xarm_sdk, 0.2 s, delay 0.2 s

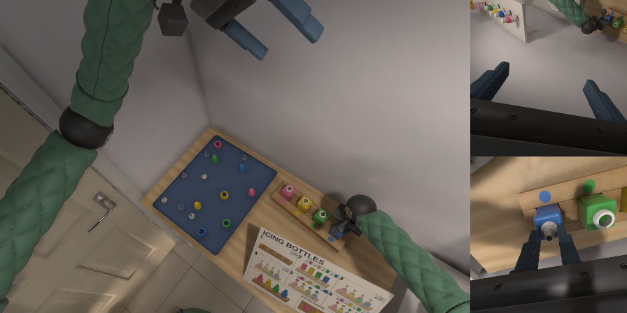R 685 -570 119, 0 0 -100, 48 88 0, 26. L 659 -282 913, 0 -75 -67, 42 61 -68, 110. Base. Camera 335 -315 1169, 46 17 -87, 25 -97 -6
right.set_servo_cartesian([685.2, -570.0, 119.1, -180.0, 0.1, 151.3])
right.set_gripper_position(203)
left.set_servo_cartesian([659.0, -281.7, 913.0, -134.5, 18.3, 163.1])
left.set_gripper_position(850)
base.move(0.0, 0.0, 0.0)

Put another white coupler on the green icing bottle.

right.set_servo_cartesian([690.2, -546.6, 164.4, -179.9, 0.1, 151.3])
left.set_servo_cartesian([658.5, -281.9, 913.2, -134.6, 18.3, 163.1])
base.move(-0.1, 0.0, 0.0)
